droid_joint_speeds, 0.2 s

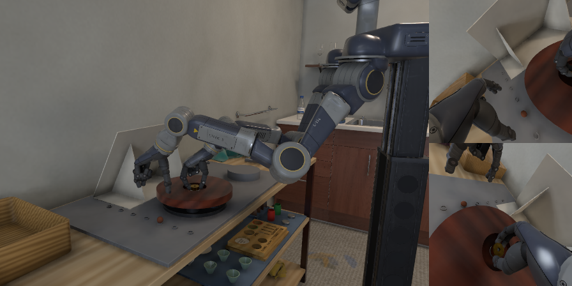R joints -41 42 8 59 -20 -67 24, 569 115 81, -1 0 -100, 98 20 -1, 23, tips 13 27 124, 24 66 125, 6 65 124, -10 40 57, -22 41 52. L joints 37 51 -39 64 43 -70 -20, 641 300 137, 0 0 -100, -95 32 0, 92, tips 15 7 124, 24 -101 126, 6 -101 125, -10 -40 66, -22 -39 60. Torso joints 650. Base. Camera 269 1132 455, 22 -96 -20, -97 -22 1

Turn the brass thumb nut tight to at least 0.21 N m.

[-0.21, 0.22, 0.00, -0.36, -0.74, -0.35, 1.41, 0.90, -0.016, -0.047, 0.011, 0.005, 0.027, 0.007, 0.000, 0.016, 0.006, 0.000, -0.003, 0.006, 0.000, 0.000, 0.000, 0.00, 0.00, 0.00, 0.00, 0.00, 0.00, 0.00, 0.03, 0.000, 0.000, 0.000, 0.000, 0.000, 0.000, 0.000, 0.000, 0.000, 0.000, 0.000, 0.000, 0.000, 0.000, 0.000, 0.000, 0.000, 0.000, 0.00]
